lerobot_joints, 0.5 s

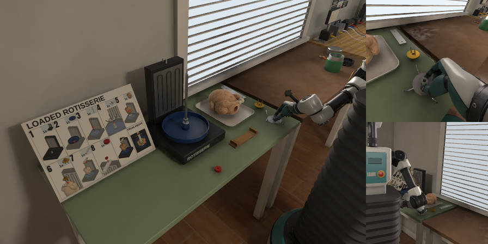R joints -40 16 111 -32 -85 156, 139 -444 839, 38 -31 -87, -64 -77 0, 8, tips 15 29 124, 16 60 126, 7 44 66, -10 40 59, -21 40 53. Torso joints 459. Base. Camera 1029 346 1609, -34 -73 -60, -91 42 1
{"j1.pos": -40.1, "j2.pos": 15.9, "j3.pos": 111.3, "j4.pos": -32.2, "j5.pos": -85.1, "j6.pos": 155.8, "grip.pos": 8, "thumb_x.pos": 14.9, "thumb_y.pos": 29.1, "thumb_z.pos": 124.3, "index_x.pos": 16.0, "index_y.pos": 60.4, "index_z.pos": 125.9, "middle_x.pos": 6.5, "middle_y.pos": 43.9, "middle_z.pos": 66.5, "ring_x.pos": -9.6, "ring_y.pos": 39.9, "ring_z.pos": 58.8, "little_x.pos": -21.2, "little_y.pos": 40.1, "little_z.pos": 53.3, "t1.pos": 459.3, "forward.pos": 0.0, "left.pos": 0.0, "turn_left.pos": 0.0}

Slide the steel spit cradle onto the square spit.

{"j1.pos": -38.5, "j2.pos": 21.6, "j3.pos": 119.9, "j4.pos": -26.5, "j5.pos": -92.1, "j6.pos": 149.5, "grip.pos": 0, "thumb_x.pos": 16.8, "thumb_y.pos": 40.7, "thumb_z.pos": 121.4, "index_x.pos": 17.4, "index_y.pos": 49.4, "index_z.pos": 122.5, "middle_x.pos": 6.5, "middle_y.pos": 44.9, "middle_z.pos": 63.1, "ring_x.pos": -10.6, "ring_y.pos": 42.3, "ring_z.pos": 56.4, "little_x.pos": -21.0, "little_y.pos": 40.7, "little_z.pos": 51.9, "t1.pos": 459.3, "forward.pos": -0.1, "left.pos": 0.0, "turn_left.pos": 0.0}
